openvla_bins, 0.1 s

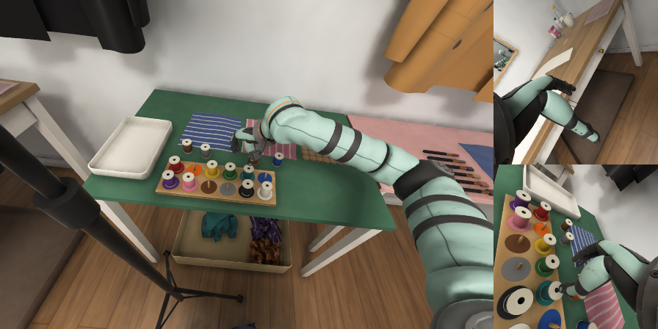R -13 -25 549, -11 65 75, -66 -61 44, 48, tips 12 9 104, 18 70 106, 3 69 105. L -621 166 192, -10 65 76, 89 40 -22, 81, tips 13 10 103, 18 -89 104, 3 -89 105. Base. Head -20 32. Camera 486, 11 -65 -75

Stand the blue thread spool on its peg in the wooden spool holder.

140 124 132 128 128 128 152 128 128 128 128 128 128 128 128 128 128 128 128 128 128 128 255 128 128 128 128 128 128 128 128 128 128 128 128 128 128
